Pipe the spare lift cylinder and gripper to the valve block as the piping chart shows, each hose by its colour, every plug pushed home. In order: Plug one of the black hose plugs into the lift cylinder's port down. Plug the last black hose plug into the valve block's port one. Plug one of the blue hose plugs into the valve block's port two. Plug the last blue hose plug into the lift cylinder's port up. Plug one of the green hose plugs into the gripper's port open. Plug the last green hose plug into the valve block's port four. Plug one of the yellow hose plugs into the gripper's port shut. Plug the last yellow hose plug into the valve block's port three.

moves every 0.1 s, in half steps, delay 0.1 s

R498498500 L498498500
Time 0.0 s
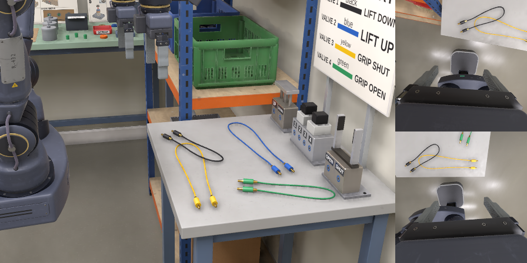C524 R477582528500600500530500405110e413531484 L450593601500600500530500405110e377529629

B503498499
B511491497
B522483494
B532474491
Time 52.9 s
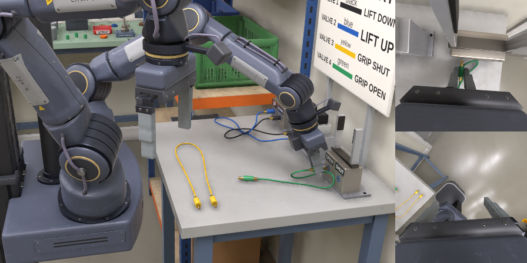C524 R489582435500600500459500409110e416534462 L578653543534594508522500403013e497567577

L517498506
L519498505
L519498505
L519498505
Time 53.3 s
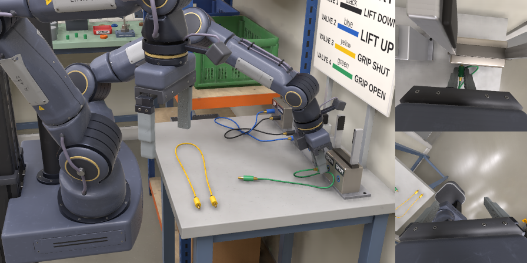C524 R488582435500600500459500409110e416534462 L581653544533594508522501403013e498570577

L517498506
hold
hold
L503498504
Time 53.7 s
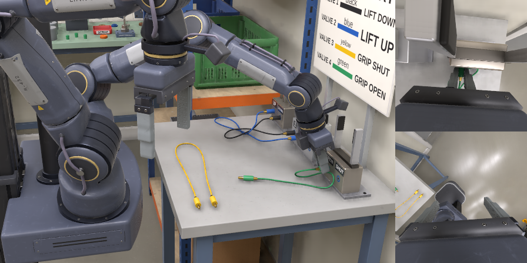C524 R488582435500600500459500409110e416534462 L582653544532594508522501403013e499571576

L496498501e497494510
L494498501e497494510
Le499498504
hold
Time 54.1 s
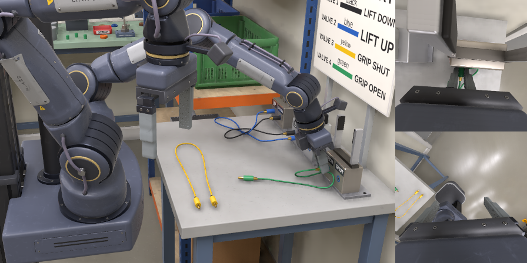C524 R489582436500600500459500409110e416534462 L582653544534594508522500403013e499570577

hold
L494498501500500500514
hold
hold
hold
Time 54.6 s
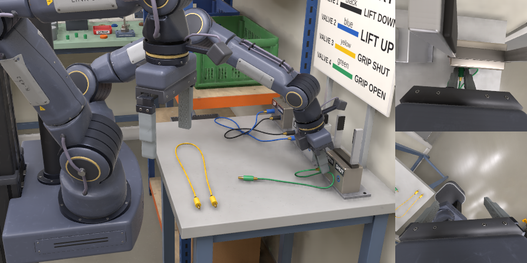C524 R489582436500600500459500409110e416534462 L582653544534594508522500403013e499570578

hold
hold
hold
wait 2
L494486501
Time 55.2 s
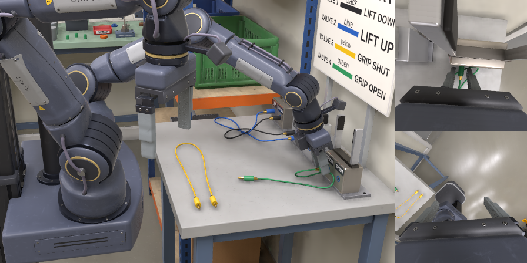C524 R489582436500600500459500409110e416534462 L581653544534594508522500403027e498570578

L490474499498502500500
L481462497498510500500
L475460497500524500500
L471468496500544500500
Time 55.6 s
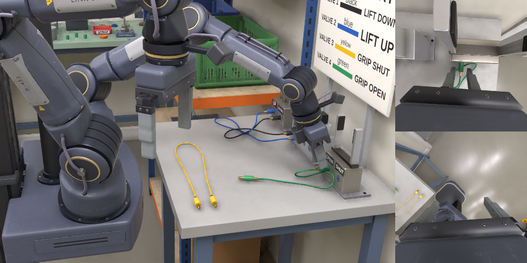C524 R489582435500600500459500409110e416534462 L579647543534594506517500401027e497567579

L467480496500562500500
L465488497500574500500
L463490497500580500500
L463492495500584500500
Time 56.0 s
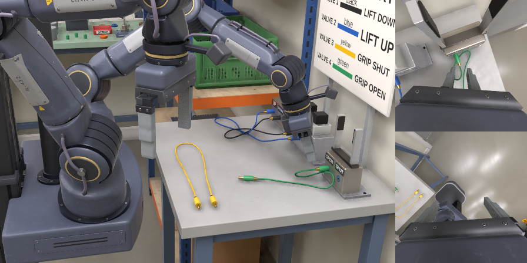C524 R489582436500600500459500409110e416534462 L572644542533594490472500404027e493562590

L463494495500582500500
L461494497500582500500
L459494498500580500500e507534553
L460494500500582500500
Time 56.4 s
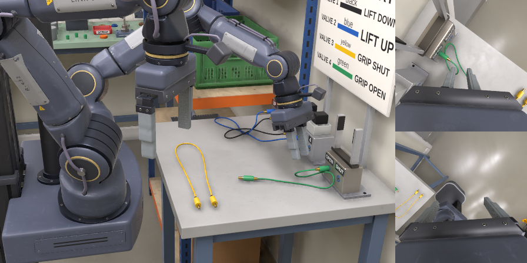C524 R489582436500600500459500409110e416534462 L565642541522594473422500437027e493565603

L460494500500582500500
L458496500500582500500
L458498502500582500500
L458502504500584500500
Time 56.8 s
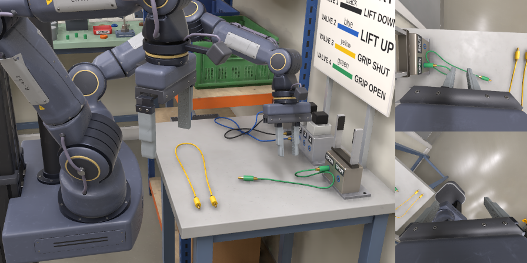C524 R489582436500600500459500409110e416534462 L556641541503594466400500491027e495572610

L458502504500584500500
L458504504500582500500
L460504503500580498500e516526486
L460504505500582498500e518526481
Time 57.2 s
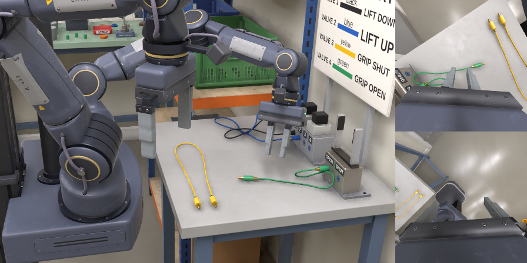C524 R489582436500600500459500409110e416534462 L548642542483594470413500549027e498578610

L461504507502582500500e515520478
L461504507502580500500e513514476
L461504507500580500500
L465506509500578500500
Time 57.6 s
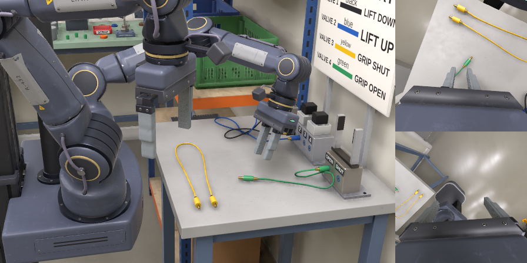C524 R489582436500600500459500409110e416534462 L540643543470594485455500589027e501582606

L467510509500576500500
L473522508500560500500
L481532507500542500500
L491534505500522500500
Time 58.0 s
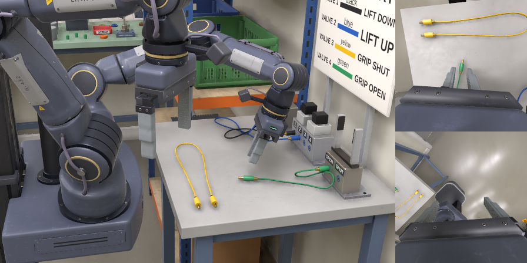C524 R488582435500600500459500409110e416534462 L534647544466594500502500600027e502583602

L494528503500508500500
L498516500
L498504500
hold
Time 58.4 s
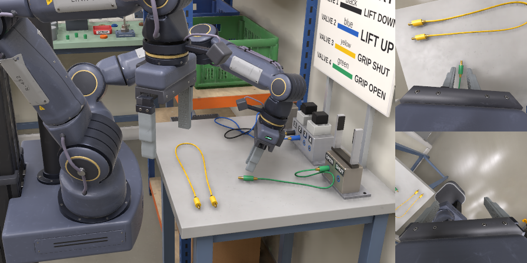C524 R489582436500600500459500409110e416534462 L534652544466594503509500600027e503586601

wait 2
L498510502
L498524502
L498536500
L496538501502500498500e506524501
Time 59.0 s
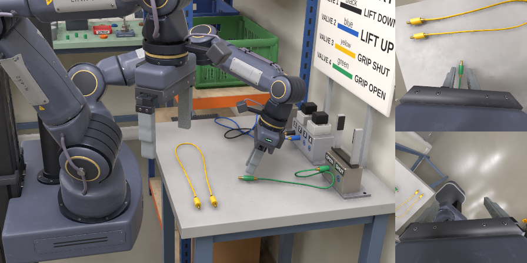C524 R489582436500600500459500409110e416534462 L534654545466594503508500600027e503587602

L496528503
L498516502
L498506502
L498502500
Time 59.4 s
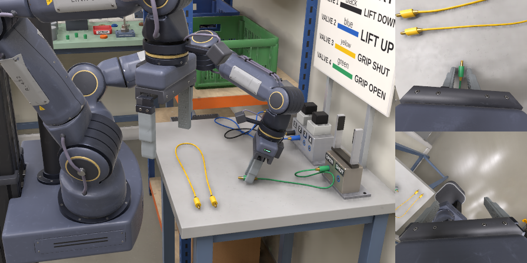C524 R489582436500600500459500409110e416534462 L534661545466594503508499600027e504591602

hold
hold
L498500500500500500474
hold
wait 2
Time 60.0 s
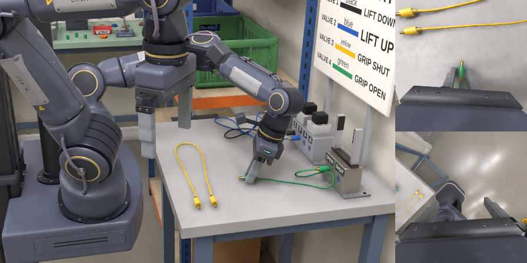C524 R489582436500600500459500409110e416534462 L534661544466594503508499600027e504591602

hold
L498498502500500500500
hold
hold
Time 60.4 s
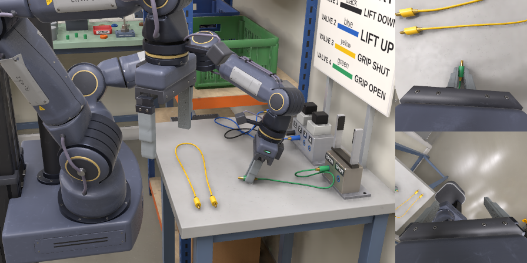C524 R489582436500600500459500409110e416534462 L534661544466594503508500600013e504591602

hold
L498486502
L498470502
L498446502500496500500
L500436502500488500500
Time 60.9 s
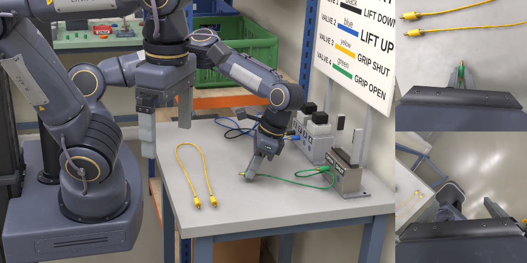C524 R489582436500600500459500409110e416534462 L534657545466594503508500600013e504589602

L505440505500472500500
L509460509500454500500
L516476512498436500500
L520488515498424500500e486494542
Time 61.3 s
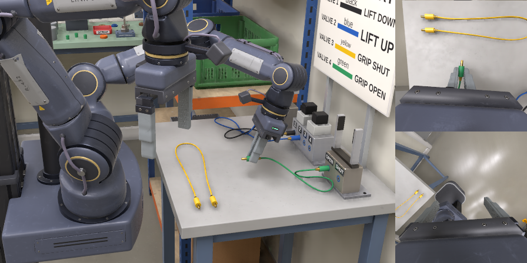C524 R489582436500600500459500409110e416534462 L536646546467594495483500599013e501583604

L522492515500418500500e482496547
L524492515500420500500e478488543
L525494517500420498500
L525494519500418498500
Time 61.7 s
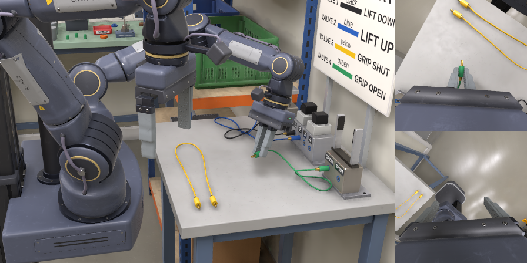C524 R489582436500600500459500409110e416534462 L542645549477594475426500568013e496580615

L525492519498418500500
L527492519498418500500
L527494519500420500500
L527496520500418500500
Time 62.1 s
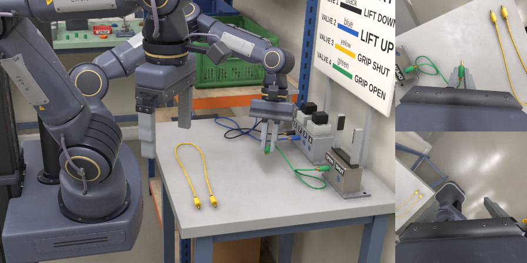C524 R489582436500600500459500409110e416534462 L547644552493594467402500522013e492575620

L525498523500418500500e473466510
L526500525500418500500
L526500525500420500500
L528500524500418500500
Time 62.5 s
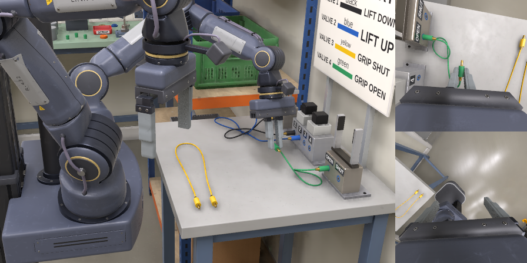C524 R488582436500600500459500409110e416534462 L553644557512594469407500464013e486567622

L526502525500418500500
L524502525500420500500
L524502527500418498500
L522502527500418498500e497470452
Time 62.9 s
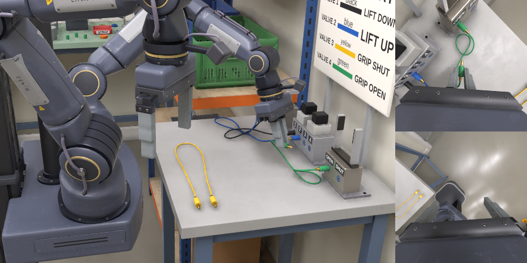C524 R489582436500600500459500409110e416534462 L558645562528594481443500418013e483559615

L520502528500418500500
L522502529500418500500
L522506525500428500500
L521514523500440500500
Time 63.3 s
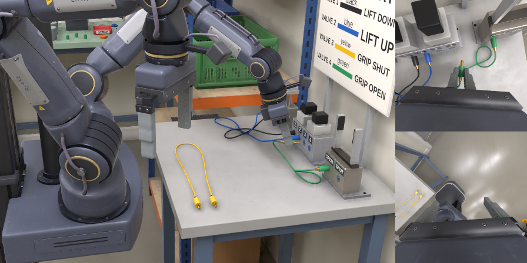C524 R489582436500600500459500409110e416534462 L563646568534594500498500400013e483553604

L519524518500462500500
L520530511500480498500
L515524506
L509516505500498500500
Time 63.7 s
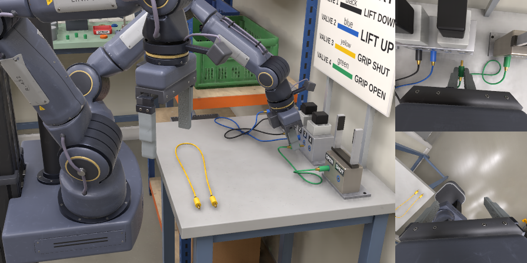C524 R489582436500600500459500409110e416534462 L568651571533594508522500402013e487555597

L503508504
hold
hold
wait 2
L504498499
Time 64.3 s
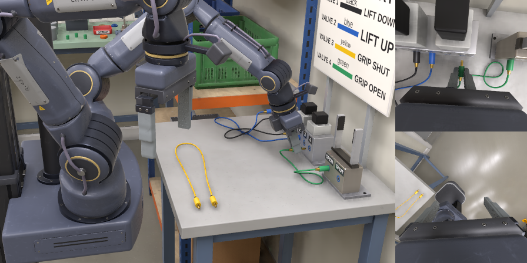C524 R488582436500600500459500409110e416534462 L569653571533594508522500403013e489557597

L508498501
L510500503
L513500504
L515498504
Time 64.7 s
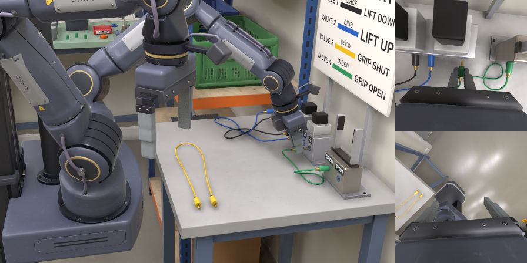C524 R489582436500600500459500409110e416534462 L571653572533594508522500403013e490558596

L517496506
L517498504
L519498505
L519498505
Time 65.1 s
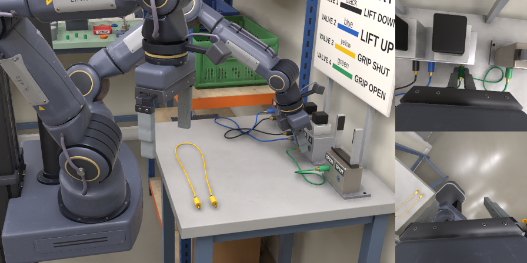C524 R488582436500600500459500409110e416534462 L574653572532594508523501403013e492561596

L519498505
hold
hold
L502500502
L496500501
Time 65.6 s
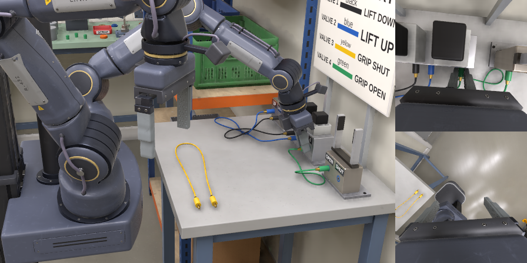C524 R488582436500600500459500409110e416534462 L575653573532595508523501403013e493562596

L494498499
L494498499
L494498499498500500500
hold
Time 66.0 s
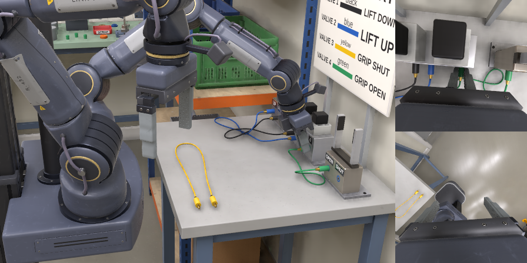C524 R489582436500600500459500409110e416534462 L575653573533594508522500403013e492561596

L494498499498500500514
hold
hold
hold
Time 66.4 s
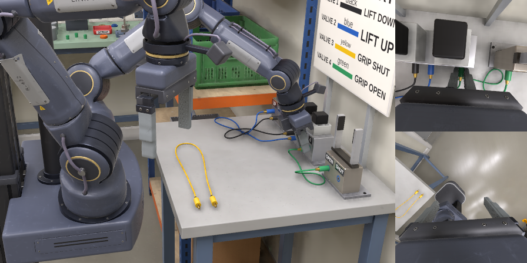C524 R489582436500600500459500409110e416534462 L575653573533594507523500403015e492561597

L498498502
hold
hold
hold
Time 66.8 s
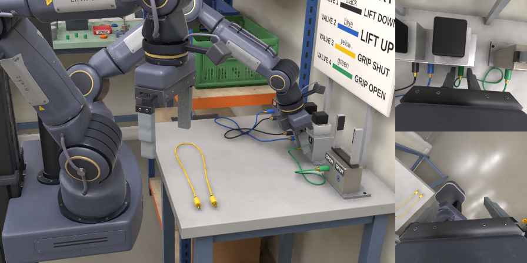C524 R488582436500600500459500409110e416534462 L575653572533594507522499403027e492561597

L494488501
L490478497500502500500
L478464489500508500500
L462458477500516500500
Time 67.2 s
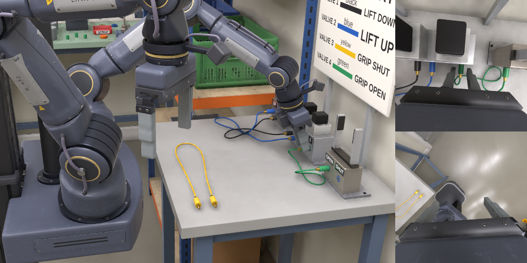C524 R489582436500600500459500409110e416534462 L573650572533594507521500402027e491560597

L444460457500534500500e464464519
L427470439500550500500e463466525
L415478427500562500500e463470525
L410482422500566500500e469476522
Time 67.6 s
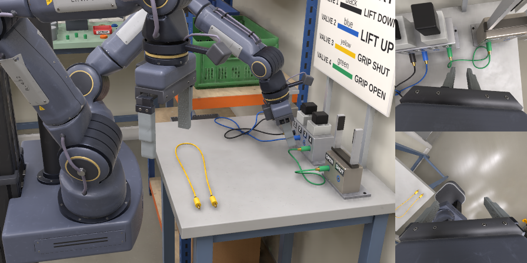C524 R488582436500600500459500409110e416534462 L561643562534594498494500400027e484552600

L408486418500568500500e474482520
L405490414500570500500e480488519
L406498418500568500500e492498515
L404504416500570500500e500504512
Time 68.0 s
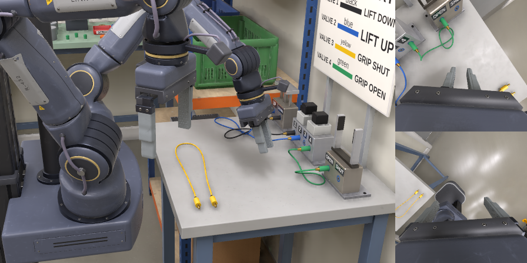C524 R489582436500600500459500409110e416534462 L542640544529594482447500415027e478548604

L404508418500568500500e509510505
L404512420500568500500
L409516424498566500500
L415522429498560502500
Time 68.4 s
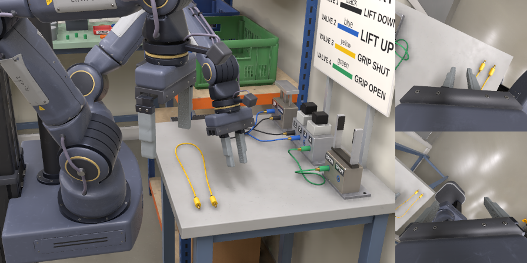C524 R488582436500600500459500409110e416534462 L522642527517594470413501451027e479549605

L434530447500546502500
L455536466500530500500
L475534483500516500500
L489526495
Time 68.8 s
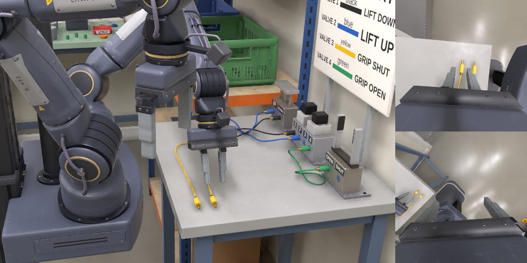C524 R489582435500600500459500409110e416534462 L510649517507594467402500480027e485554601

L496514503
L498504502
hold
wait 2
L500510500
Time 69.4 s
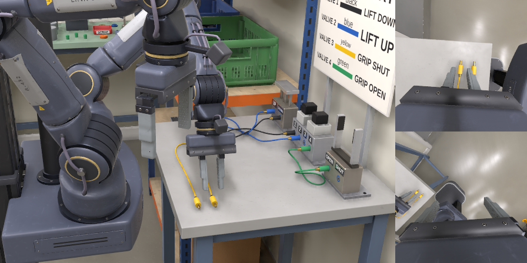C524 R489582436500600500459500409110e416534462 L510652517507594467402500481027e487556600

L500522502498500500500
L500532502
L500536502
L498530500
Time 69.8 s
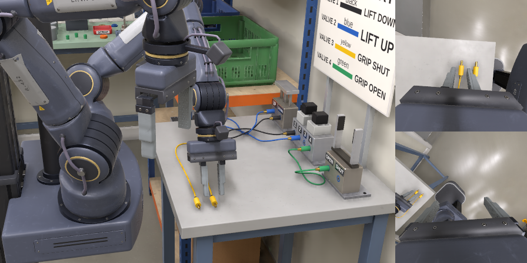C524 R489582436500600500459500409110e416534462 L510657517506594466402500481027e488557599

L498518500
L498506502
hold
hold
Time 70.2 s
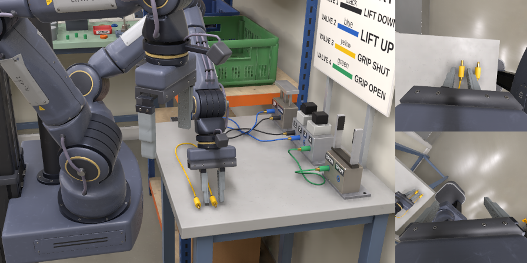C524 R489582436500600500459500409110e416534462 L510661517506594466402500481027e490559597

L498498500500500498473
hold
hold
hold
hold
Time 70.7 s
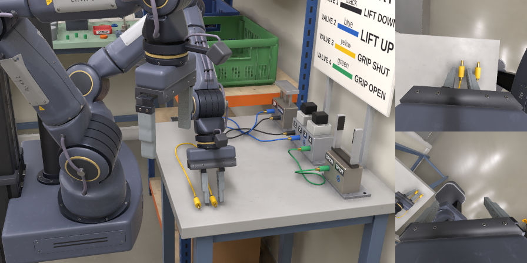C524 R489582436500600500459500409110e416534462 L510661516507594466402500481018e490559597

hold
hold
hold
L498486502
L498470502
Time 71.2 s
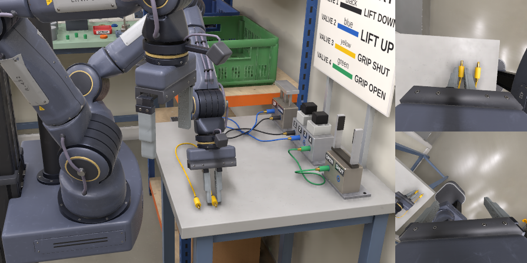C524 R489582436500600500459500409110e416534462 L510661516507594466402500481013e490559597

L502448502500498500500
L511436505500490500500e479482521
L535436507500474500500e478478513
L562450510500456500500
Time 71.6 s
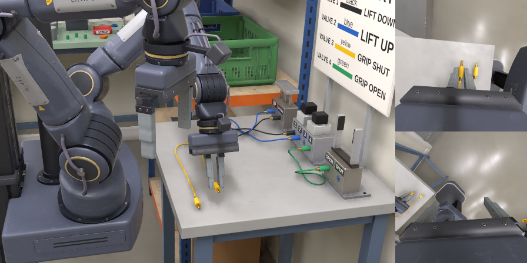C524 R488582436500600500459500409110e416534462 L512650517509594466403500476013e486555600

L588464512500440500500
L603476516500428500500
L612482521498420500500
L612488521498420500500
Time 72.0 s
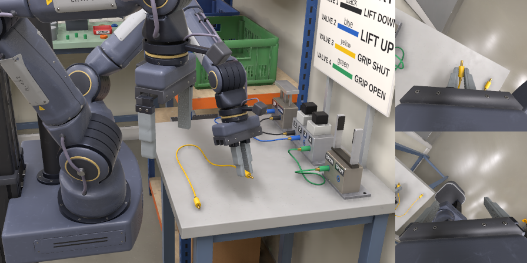C524 R489582436500600500459500409110e416534462 L532643520522594474424500435013e484551596

L608496521500422498500
L610502521502420498500
L608508521500420498500e533536431
L604514522500422498500
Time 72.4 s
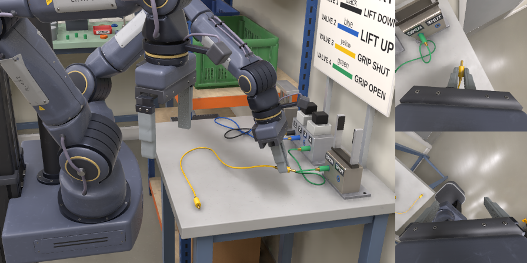C524 R489582435500600500459500409110e416534462 L556643524533594490472499404013e487553583

L594520521500432498500
L583524517500444498500
L560530514500464500500
L536532509500482500500
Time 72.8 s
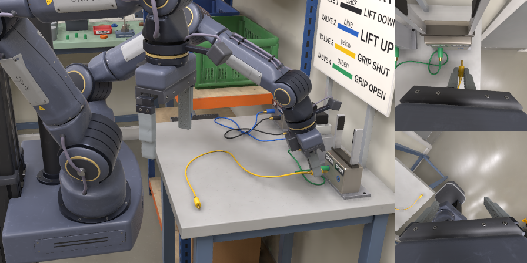C524 R489582435500600500459500409110e416534462 L575647528534594505518499402013e494565570

L521528509
L511518505
hold
hold
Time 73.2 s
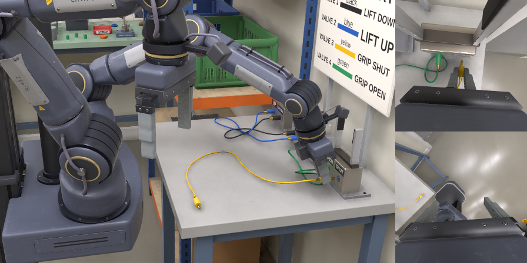C524 R489582436500600500459500409110e415534462 L579652529534594507522499403013e498572567

L498498502
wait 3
L500500502
L505500503502500500500
L509500505
